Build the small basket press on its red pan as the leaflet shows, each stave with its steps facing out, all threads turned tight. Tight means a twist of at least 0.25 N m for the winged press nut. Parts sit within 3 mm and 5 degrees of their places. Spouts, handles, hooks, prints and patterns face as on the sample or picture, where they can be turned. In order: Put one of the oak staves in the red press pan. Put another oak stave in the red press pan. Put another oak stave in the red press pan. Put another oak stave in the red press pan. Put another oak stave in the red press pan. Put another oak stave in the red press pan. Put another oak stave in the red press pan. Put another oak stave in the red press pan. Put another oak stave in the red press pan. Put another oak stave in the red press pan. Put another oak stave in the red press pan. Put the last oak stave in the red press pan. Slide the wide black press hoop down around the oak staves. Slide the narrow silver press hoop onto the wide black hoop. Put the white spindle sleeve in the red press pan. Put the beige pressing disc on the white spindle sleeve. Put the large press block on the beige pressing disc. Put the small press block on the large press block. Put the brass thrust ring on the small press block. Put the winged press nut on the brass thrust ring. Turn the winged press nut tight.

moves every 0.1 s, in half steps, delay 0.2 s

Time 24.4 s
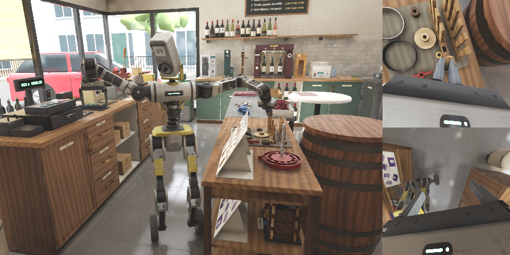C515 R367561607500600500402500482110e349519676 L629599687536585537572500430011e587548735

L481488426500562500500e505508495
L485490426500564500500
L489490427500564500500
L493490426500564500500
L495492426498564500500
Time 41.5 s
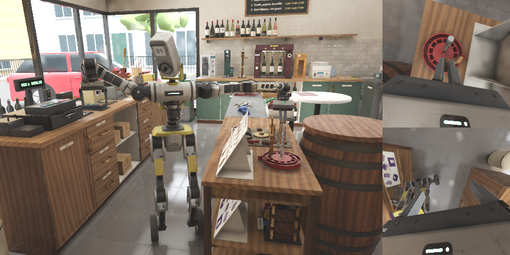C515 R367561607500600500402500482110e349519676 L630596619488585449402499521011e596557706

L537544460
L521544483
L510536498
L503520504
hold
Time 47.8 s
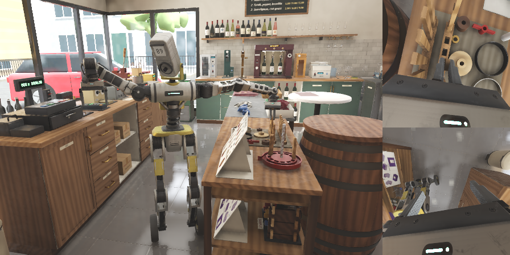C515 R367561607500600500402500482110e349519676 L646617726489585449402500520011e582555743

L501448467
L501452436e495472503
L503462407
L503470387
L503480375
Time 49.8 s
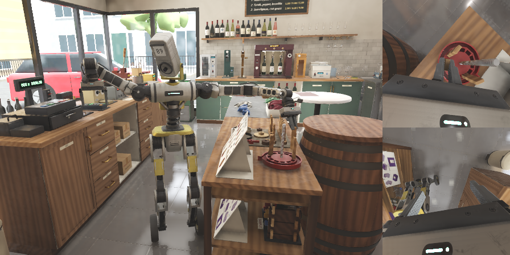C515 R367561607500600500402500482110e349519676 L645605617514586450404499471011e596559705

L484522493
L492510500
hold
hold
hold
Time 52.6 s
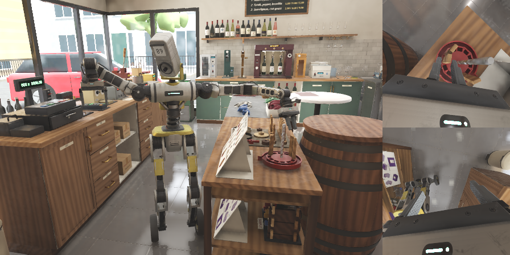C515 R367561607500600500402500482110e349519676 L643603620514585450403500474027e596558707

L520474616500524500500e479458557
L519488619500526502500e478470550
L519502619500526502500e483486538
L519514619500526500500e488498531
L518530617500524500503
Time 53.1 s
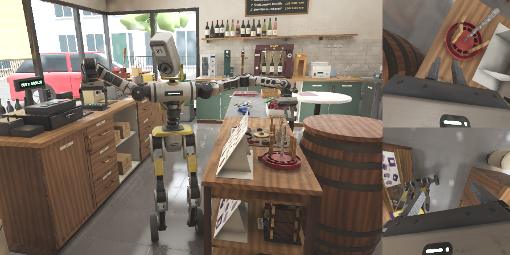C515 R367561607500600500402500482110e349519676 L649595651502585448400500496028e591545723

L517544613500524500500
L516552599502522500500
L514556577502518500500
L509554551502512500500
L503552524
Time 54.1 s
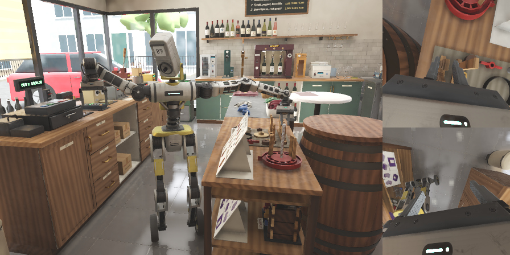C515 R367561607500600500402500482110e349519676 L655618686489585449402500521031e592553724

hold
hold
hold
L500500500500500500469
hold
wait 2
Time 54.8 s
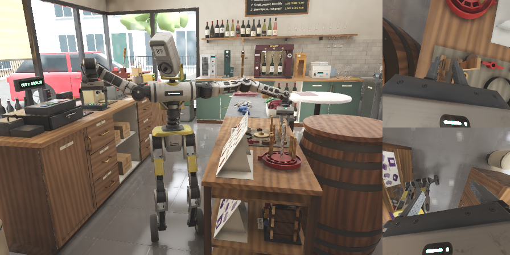C515 R367561607500600500402500482110e349519676 L655619686489585449402500521026e592553724

L500490500
L500472500
L503462495
L507460484
L514466458
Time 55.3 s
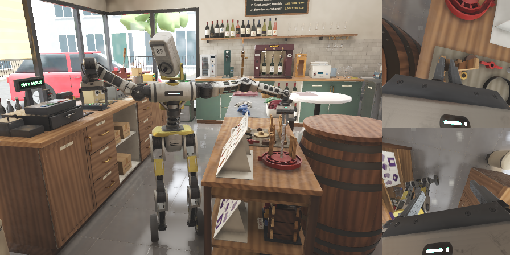C515 R367561607500600500402500482110e349519676 L655616686489585449402500521011e592552725

L522474428
L521482404500496500500
L512488389500490500500
L504490391500476498500
L498492404500456498500
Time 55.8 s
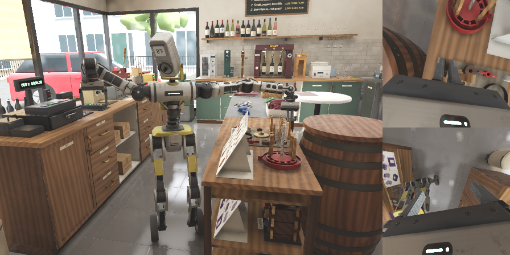C515 R367561607500600500402500482110e349519676 L659608671489585449402499520011e595554715

L492494422498444498500
L487496435498442500500
L482498444498444500500e496490519
L481500449500446500500
L478500452500450500500
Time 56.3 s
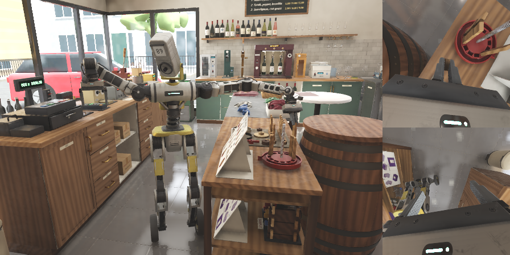C515 R367561607500600500402500482110e349519676 L657606647510586449402500480011e594552717

L474502452500452500500
L465502450498454500500
L456504446498458500500
L452506447498466500500
L455512452500480500500
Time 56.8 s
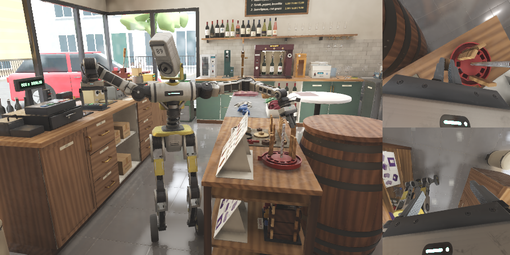C515 R367561607500600500402500482110e349519676 L650606633532585459421500438011e594552716

L463514461500490502500
L473514469
L483510479
L492504491
L498500498
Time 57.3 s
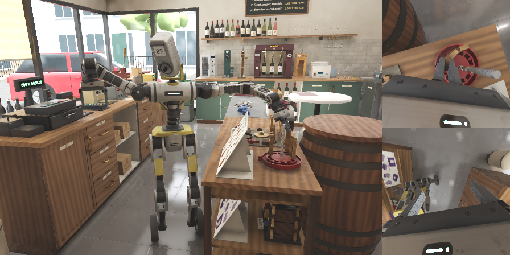C515 R367561607500600500402500482110e349519676 L639609621538586465433500426011e596557709

L500500500
hold
hold
L500508502
L500514502500500498500
L500518502
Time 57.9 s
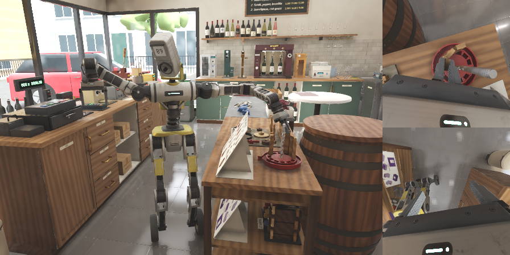C515 R367561607500600500402500482110e349519676 L638610619538586465433500426011e596558708

L498520500
L500520500
L500520500
L500512500
hold
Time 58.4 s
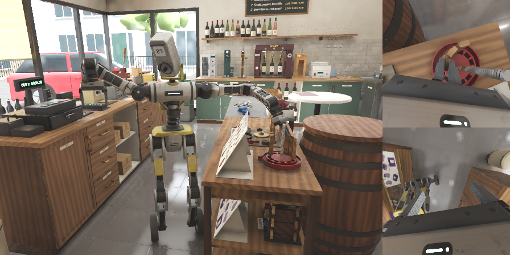C515 R367561607500600500402500482110e349519676 L638615620539585465433500426011e596558708

hold
L500502500500500500513
hold
hold
hold
L500490500
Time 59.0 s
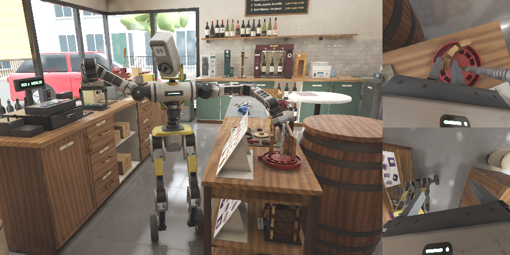C515 R367561607500600500402500482110e349519676 L637616620539585465433500426024e596558708

L500472500
L501456506500502500500
L504450520500508500500
L511448541500516500500
L518446566500526500500
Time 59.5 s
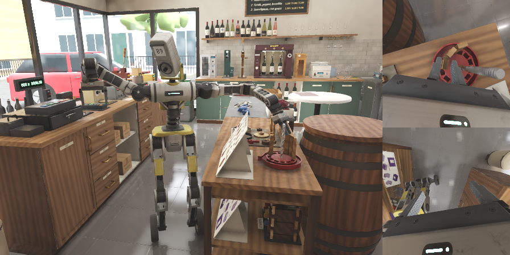C515 R367561607500600500402500482110e349519676 L638611620539585465433500426024e596557709

L522452587500534502503e475454575
L522460598500538502500
L525470601500540500500
L525480603500540500500
L524490603500542500503
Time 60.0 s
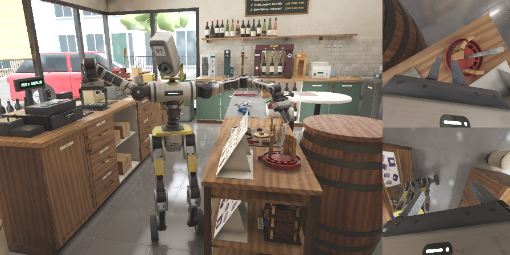C515 R367561607500600500402500482110e349519676 L643598639528585456416500445027e591546725

L524500605500544500500
L524510607502544500500e490526522
L524520607502542500500
L524530605500542500500
L524540605500542500500
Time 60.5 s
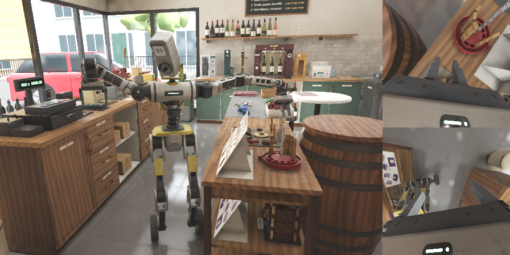C515 R367561607500600500402500482110e349519676 L650596668510585448402500481030e585547737

L521550594502536500500
L518554578502530500500
L513552552502522498500
L508548527
L502546510
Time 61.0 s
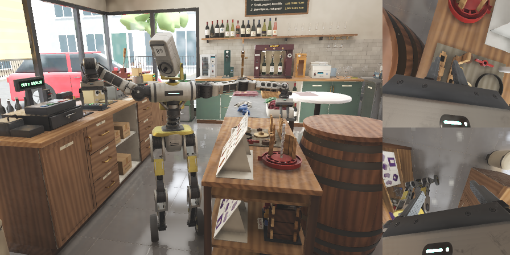C515 R367561607500600500402500482110e349519676 L657607694491585448401499516030e590555729

L501540504502500500500
L502528502
L502512500
hold
L500500502500500500500
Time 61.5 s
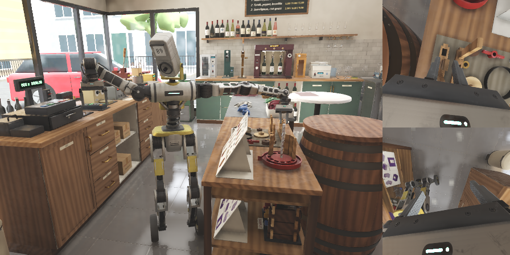C515 R367561607500600500402500482110e349519676 L657618698489585449402500521030e592560724

hold
hold
hold
L500500500500500500470
hold
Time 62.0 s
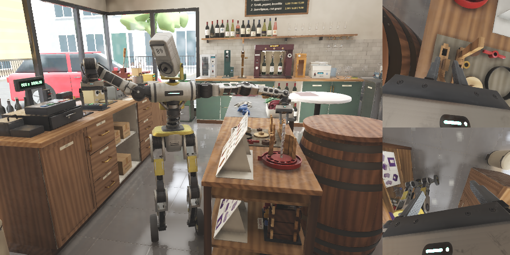C515 R367561607500600500402500482110e349519676 L658619698489585449402500521030e592560723

hold
hold
L500498500
L500482500
L500462498
L501450487
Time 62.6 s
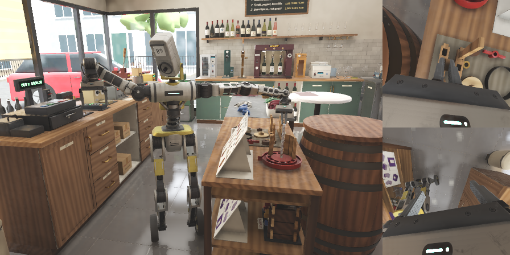C515 R367561607500600500402500482110e349519676 L658618698489585449402500521011e592560723

L504446469
L503442438
L501442408
L494450391500498500500e502496489
L485460387498490500500
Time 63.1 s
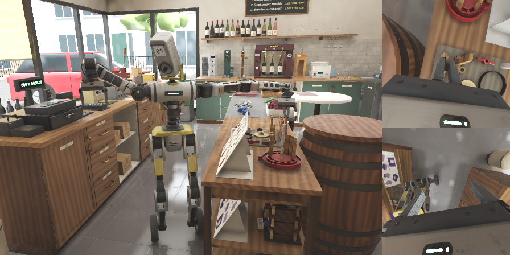C515 R367561607500600500402500482110e349519676 L658604688489585449402500521011e592555724

L484472401498470498500
L484486422500450500500
L482494434498440500500
L482498442498438500500
L482502451498438500500
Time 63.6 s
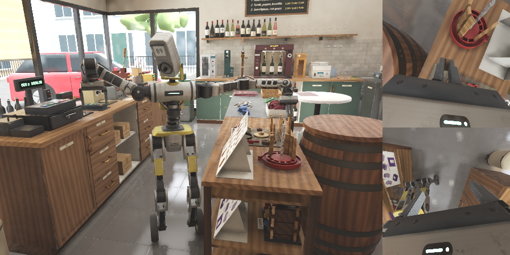C515 R367561607500600500402500482110e349519676 L654596662503586449400500494011e591552727

L483504457498440500500
L482506463500444500500
L481508465500446502500e504492489
L478510464498446502500
L476512464498446500500
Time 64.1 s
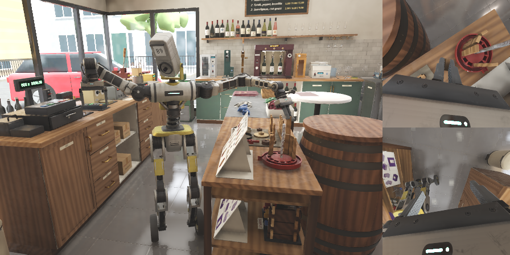C515 R367561607500600500402500482110e349519676 L648597650530585458418501443011e588546731

L471518461500444500500
L464522456500442500500
L457530452500442500500
L452534447498448500500
L458532447498466500500
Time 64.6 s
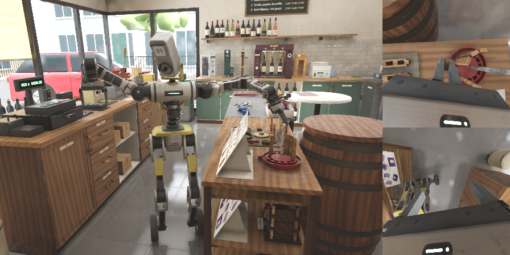C515 R367561607500600500402500482110e349519676 L640602639547585478458501409011e593548721

L471528451500482500500
L483520459
L491514465
L496508480
hold
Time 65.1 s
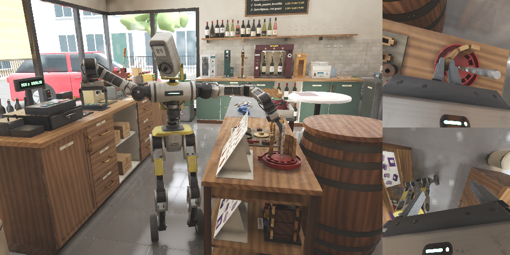C515 R367561607500600500402500482110e349519676 L631609626551585489479500402011e596560704

hold
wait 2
L500506500500498500500
L500514500
L500520500
L500520500
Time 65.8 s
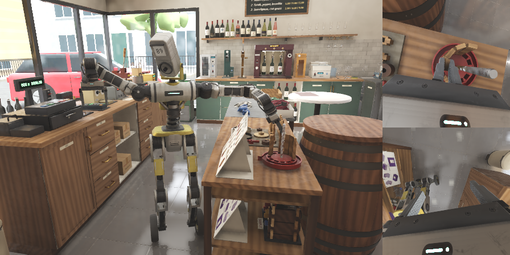C515 R367561607500600500402500482110e349519676 L631610624551585489479500402011e596561702

L500520500
L500518500
L500510500
hold
hold
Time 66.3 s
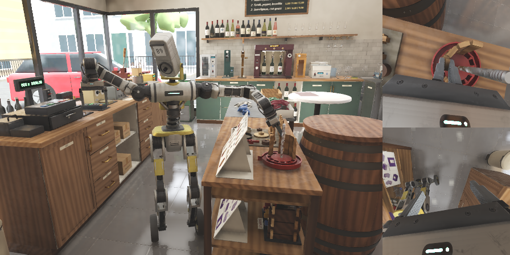C515 R367561607500600500402500482110e349519676 L631616624551585489480500402011e596562702

L500502500500500500513
hold
hold
hold
L500488500
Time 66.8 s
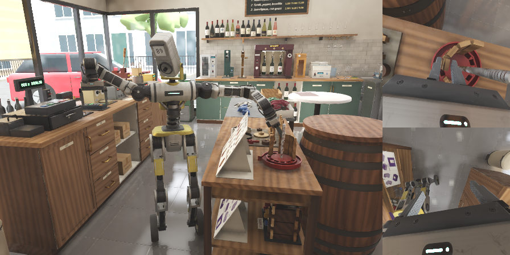C515 R367561607500600500402500482110e349519676 L631616624551585489480500402024e596562701

L500466500
L502448510500496500500
L503442526500490500500
L509444551500480500500
L515452583500468500500
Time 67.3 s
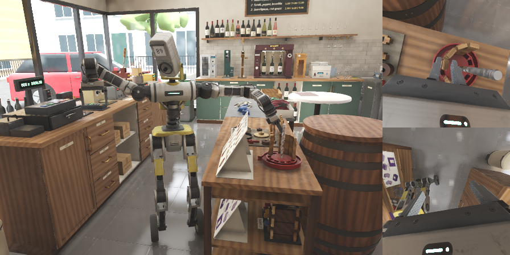C515 R367561607500600500402500482110e349519676 L631610625551585490481500402024e596561702

L518462607500460500503
L519472619500456500500
L517480623500454500500e479464568
L517486623500454502500e476468562
L517492623500454502500
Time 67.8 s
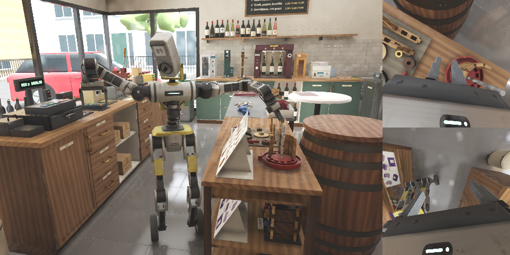C515 R367561607500600500402500482110e349519676 L635598648552585505511499401027e594551716

L517496623502452500500
L517496621502452500503
L517500621500454500500
L515504621500454500500e472484541
L515508621500454500500
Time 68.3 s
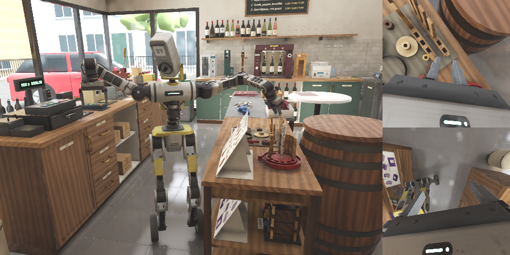C515 R367561607500600500402500482110e349519676 L641595682544585528553500415030e587542732

L515512621500454500500
L515514620502454500500
L514520618502454502500e489502515
L514528616500454502500e494510511
L513538603500460500500e499512506
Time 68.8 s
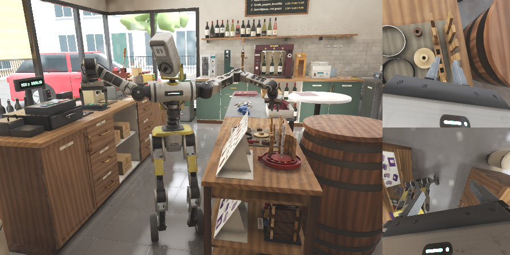C515 R367561607500600500402500482110e349519676 L646598715528585544584500446030e580538741

L509546582500468498500e504516501
L505552552502480500500
L503554524502490500500
L502550508
L500544500
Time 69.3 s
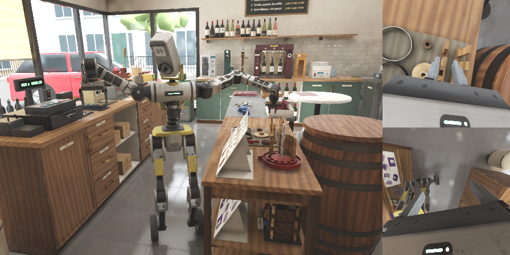C515 R367561607500600500402500482110e349519676 L649609740512585551597500477030e580542743

L500530498
hold
L500502500
hold
hold
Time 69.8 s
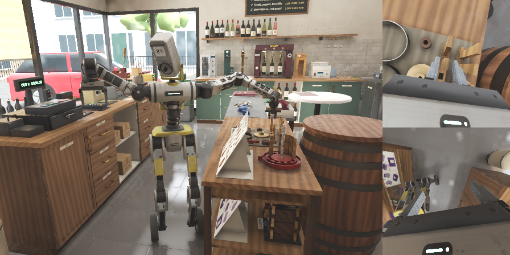C515 R367561607500600500402500482110e349519676 L649619741511585551598500479030e582544741

hold
L500500500500500500470
hold
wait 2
L500490500
L500470500
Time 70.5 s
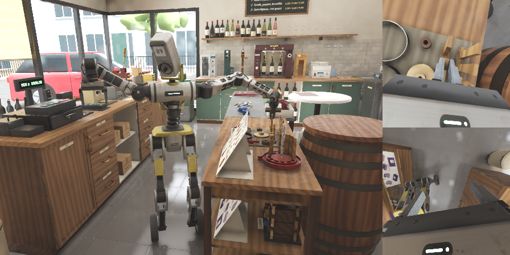C515 R367561607500600500402500482110e349519676 L649619741511585551598500479011e582544741

L499450496500504500500
L500436488500512500500e483486518
L499428476500526500500e478478521
L498426460500542500500e468470525
L496426450500554500500
